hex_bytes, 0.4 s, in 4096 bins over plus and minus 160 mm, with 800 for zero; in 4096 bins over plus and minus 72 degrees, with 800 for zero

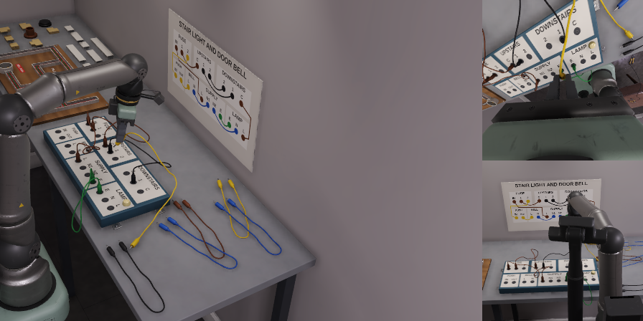R -267 965 1390, -19 98 -5, 22 0 -98, 11. Base. Camera 1168, 5 59 80, 100 -9 0

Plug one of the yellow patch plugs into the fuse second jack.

6DB3A18677E195D656FFF800800800
